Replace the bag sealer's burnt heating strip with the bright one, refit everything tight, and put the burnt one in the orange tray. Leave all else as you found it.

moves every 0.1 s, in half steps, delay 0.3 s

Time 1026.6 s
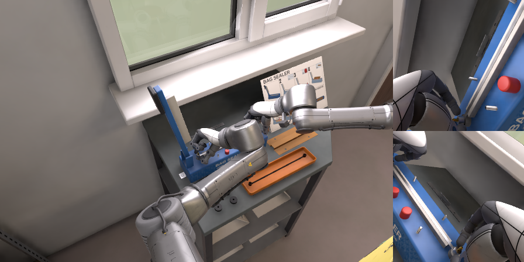C547 R548681414494600504422493562009t517532622i518568624m507547573r489544565e654624367 L493680385446581479546507411009t517468622i519432624m507453573r489456566e479634302

R500476498r500500502 L500476498m499500503
R500474498r500500502 L498476498
R498482498m500500501 L498482498e495488508
hold
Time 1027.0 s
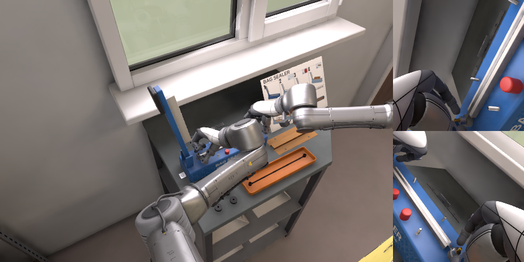C547 R548679414494600504422493562009t517533622i518569624m507547579r489543570e654622368 L493678385446581479546507411009t517467622i518431623m507453579r489456570e478634303

hold
hold
hold
Rt499497504i499505505
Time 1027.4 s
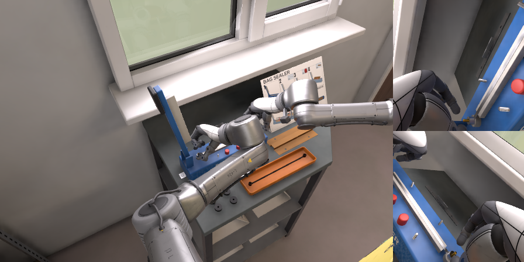C547 R548676414494600504422493562009t517533622i518569624m507547580r489543572e654621369 L493675385446581479546507411009t517467622i519431623m506453580r489456571e477632303

Rt497486511i498519511 L500498496
Rt494470512i498533511
Rt494465507i500535504
Rt496472500
hold
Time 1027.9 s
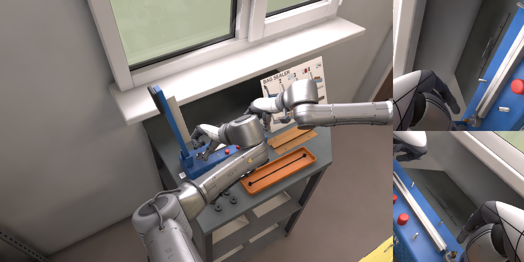C547 R548676414494600504422493562045t512511635i516597637m507547580r489543572e654621368 L493675385446581479546507411009t517467622i519431623m506453580r489456571e477632303

hold
Ri500501500
hold
hold
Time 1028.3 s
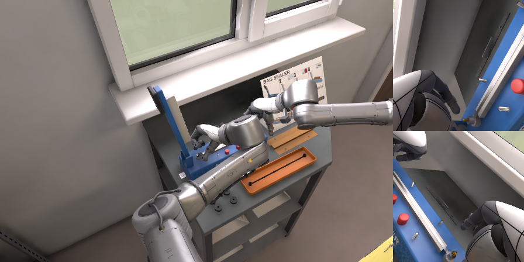C547 R548676414494600504422493562073t509490633i517612634m507547580r489543572e654621368 L493675385446581479546507411009t517467622i519431623m506453580r489456571e477632303

R498492496500496500500t501504501i500498501 L511490489
R493486492500492500500t501507501i499495501 L522480474
R489484489498490500500t502510501i500492501 L529470450
R485488483498490498500t502510500i500491500 L527464432
R481490483498488498500t502509500i500491500 L517468431e500532466
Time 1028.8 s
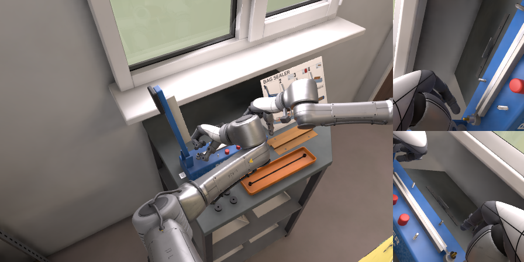C547 R547675414494600504420493560067t509494634i517608635m507547580r489543572e654620369 L495674383446582479546507411009t517467622i519431623m506453580r489456571e477633303

R481494483498488500500t502509500i500491500 L502476438498500500500e544578435
R483494483498490500500t502510500i500490500 L492484440e563590421
R479494479498488500500t502510500i500490500 L485486431e559580420
R470494472496482498500t502510500i500491500 L474480414e542566413
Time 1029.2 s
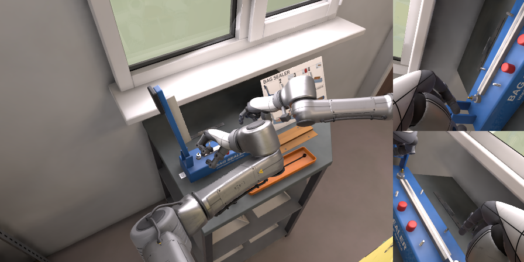C547 R544674411494600501415495553049t511506634i516596636m507547580r489543572e652618372 L499667370447582480545507411009t517467622i519431623m506453580r489456571e479642294

R462496467496476498500t502509500i500491500 L461482400e527560406
R455494463496474498500t502508500i500490500 L453484395e511548405
R455494461496474498500t501507500i500489499 L449488397e504540408
R455494463494474500500t501507500i500494499 L447488401e492528412
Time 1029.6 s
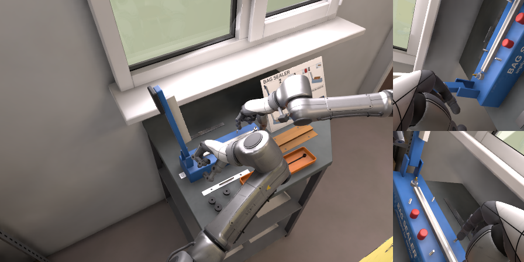C547 R538673406495600498409496542030t513519634i516584636m507547580r489543572e648616375 L494664354447582480545507411009t517467622i519431623m506453580r489456571e488657275

R460496467494476500500t500498500 L450490409e479516423
R464496470496478498500t500502499i500494499m500500498r500500498 L457492425498498502500e487512433
R468496472496480498500t500501500i499499500m499500500r500500499 L464496440e506512441
R472496474496482500500t501504500i500499500r500500501 L473498456e511510455
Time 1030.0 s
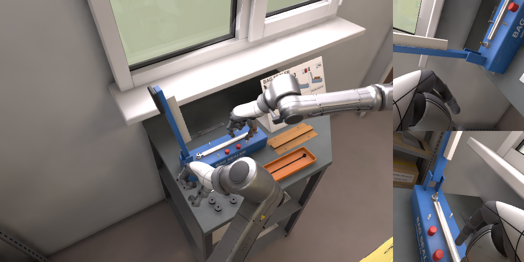C547 R528673398497600494403498523020t514525634i517574635m507547580r489543571e641614379 L483661332447582480545507411009t517467622i519431623m506453580r489456571e486664256

R476498478498486500500t500501500r500500501 L480498467e514510467
R481498481498488500500t500504499i501496499m500500499r500500499 L486496479e519508479
R483500483498490500500t500501500i499500500m500500501r499500500 L493498486e517506487
R487502489498492500500t500502500i500499500m500501500r500500499
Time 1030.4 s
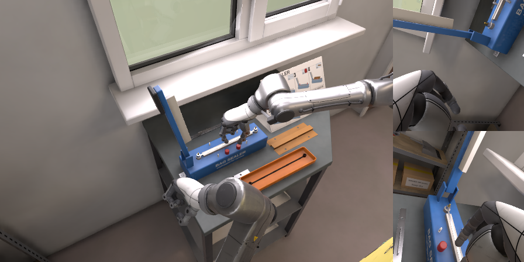C547 R523672393498600492401499512016t515528634i517572635m506547580r489543571e635612382 L478661324446582479545507411009t517467622i519431623m506453580r489456571e488666246

R489504491498494498500t500503500i500498500m500500497r500501497
R493504492500494500500t500499501i500502501m500500501r500500501
R496504494500496500500t499500500i500501500r500500502
R498504494500498500500t500499500
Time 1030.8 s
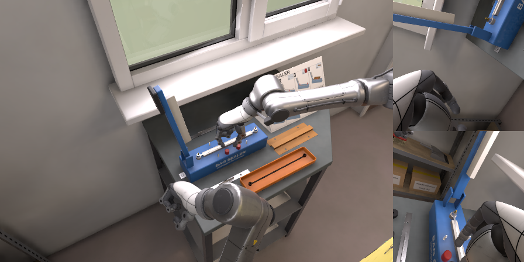C547 R520673391499599490400500505012t515531634i517570635m507547578r489544569e632612383 L477661323446582479546507411009t517467622i519431623m506453580r489456571e490667244

R498502496500498500500i499500500
Rt500499500
hold
hold
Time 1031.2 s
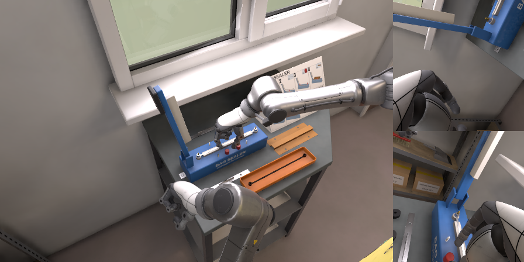C547 R519674390499599490400500503013t515530634i517572635m507547580r489544571e631612383 L477661323446582479546507411009t517467622i519431623m506453580r489456571e490667244

R498508496i500499500
R498518496
R498522496
R500518498
R502512498
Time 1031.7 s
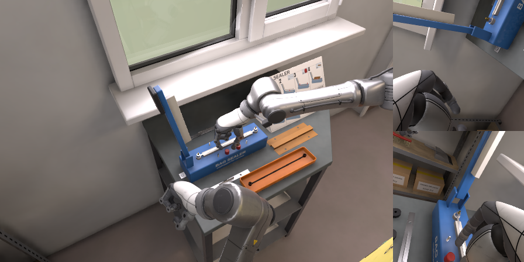C547 R519676390499599490400500503014t515529634i516573635m507547580r489544572e630613382 L477661323446582479546507411009t517467622i519431623m506453580r489456571e490667244

R500506498
hold
hold
R500498498
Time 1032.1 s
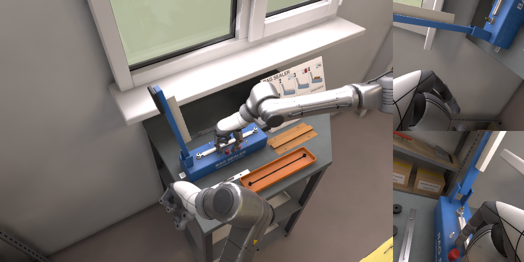C547 R519680390499599490400500503014t515529634i516572635m507547580r489544572e630615382 L477661323446582479546507411009t517467622i519431623m506453580r489456571e490667244

hold
Rt500501500i500498500
Rt500504500i500495500
Ri500495500
Rt500504500i500495500
Rt501503500i501495500
Rt501503500i501495500
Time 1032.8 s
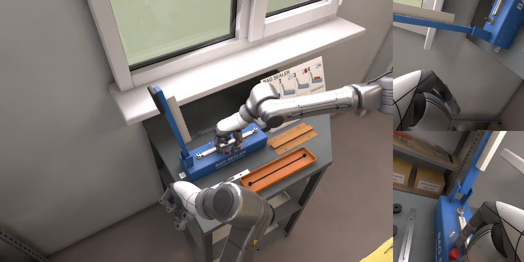C547 R519680390499599490400500503009t516532634i516569636m507547580r489544572e630615382 L477661323446582479546507411009t517467622i519431623m506453580r489456571e490667244

Rt501503500i501494500
Rt500501500i500497499
Rt501508498i501491497m500500498r500500498
Rt501515495i502486494m500500496r500500497
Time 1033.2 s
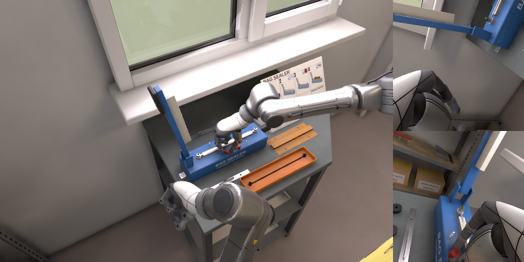C547 R519680390499599490400500503005t516534634i517564636m507547580r489544572e630615382 L477661323446582479546507411009t517467622i519431623m506453580r489456571e490667244

Rt502517494i503485494r500500497
Rt502518494i503484494m500500497r500500497
R500496496t501517495m500500497r500500497
R500488496t502516495m500500497r500500497
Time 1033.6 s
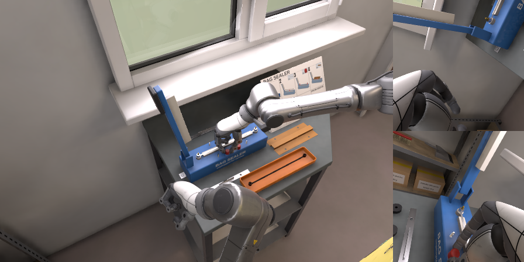C547 R519680390499599490400500503002t516536634i518562635m507547577r489544568e630615382 L477661323446582478546507411009t517467622i519431623m506453580r489456571e490667244

R500482498500502500500t502516495m500500497r500501497
R494478498500510500500t502516495m500500497r500501497
R486478495500522498500t502516495m500500497r500501497
R469478490500534498500t502516495m500500497r500501497
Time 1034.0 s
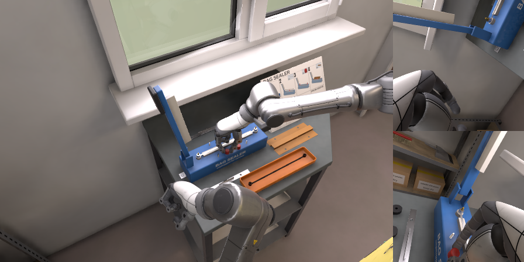C547 R519678390499599490400499503002t516536634i518562635m507547574r489544565e630614382 L477661323446582479546507411009t517467622i519431623m506453580r489456571e490667244

R455478489500546500500t502516495m500500497
R443480488500554500500t502517495m500501497r500501498
R439480486502560500500t502517495r500501499
R439482486502558500500t502517495m500501499
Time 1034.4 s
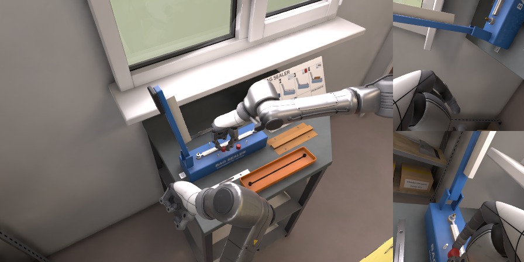C547 R513674389498599489403500526003t516536634i518562635m507547570r489546561e626620380 L477661323446582478546507411009t517467622i519431623m506453580r489456571e490667244

R445484486502552502500t502516494
R453490487502542500500t502516494
R463496491502534500500t502516494
R474500494502526500500t502516495
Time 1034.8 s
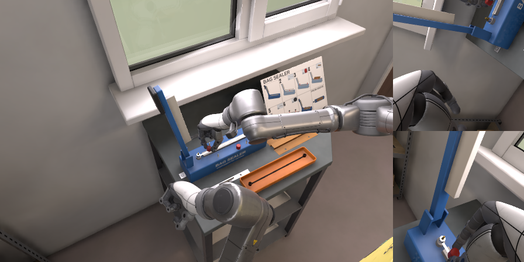C547 R500670387493599491422500562003t516536634i518562635m507548568r489546560e612631373 L477661323446582478546507411009t517467622i519431623m506453580r489456571e490667244

R484504495502518500500
R492504495500512500500e482502495
R496504496500506500500
R500502498502502500500
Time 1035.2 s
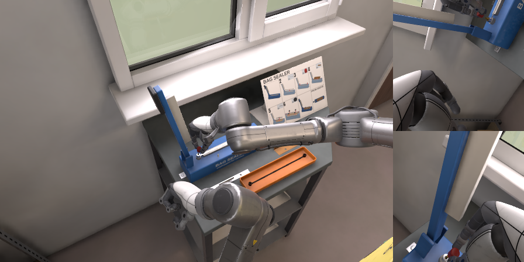C547 R494670386492599493436500577003t516536634i518562635m507548568r489546560e603636369 L477661323446582479546507411009t517467622i519431623m506453580r489456571e490667244

R500500498
hold
hold
hold
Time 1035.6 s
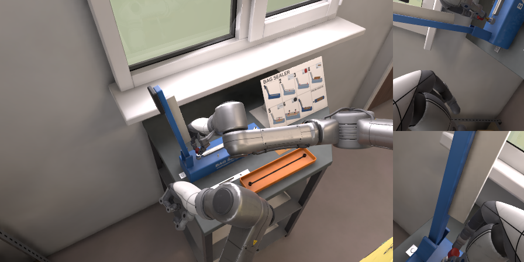C547 R494671385492599494438500578003t516536634i518562635m507548568r489546560e602636369 L477661323446582479546507411009t517467622i519431623m506453580r489456571e490667244

hold
R502498498
R504498498
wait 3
R500506502
R500512502
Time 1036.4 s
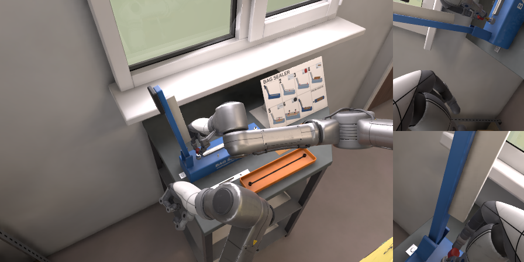C547 R494671385492599494438500578003t516536634i518562635m507548568r489546560e602636369 L477661323446582479546507411009t517467622i519431623m506453580r489456571e490667244

R500512500
R502508500
R502506500
R502508500
hold
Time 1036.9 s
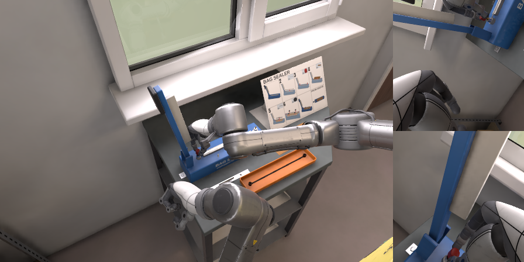C547 R494673386492599494438500578003t516536634i518562635m507548568r489546560e602636369 L477661323446582479546507411009t517467622i519431623m506453580r489456571e490667244

hold
hold
R500500498t502509498i501492498
R500502498t500500499i500499500
